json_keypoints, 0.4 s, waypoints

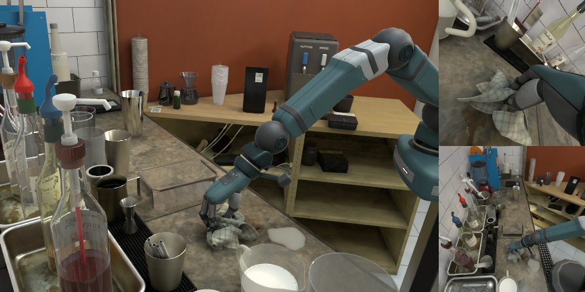R 608 425 918, 6 4 -100, 82 57 7, 0, tips 18 40 123, 21 56 126, 4 53 125. Camera 502 1145 1445, 14 -90 -41, -98 -18 5
{"arm": {"points": [600.3, 420.5, 1037.5, 599.6, 419.0, 917.1, 615.9, 430.5, 918.6], "thumb": [18.0, 40.3, 122.9], "index": [21.4, 56.0, 126.0], "middle": [3.8, 53.1, 124.9]}}

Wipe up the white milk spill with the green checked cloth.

{"arm": {"points": [598.5, 364.6, 1034.7, 597.4, 363.0, 914.3, 614.4, 373.5, 915.7], "thumb": [21.0, 76.4, 101.8], "index": [18.5, 26.1, 109.9], "middle": [4.9, 40.7, 118.0]}}
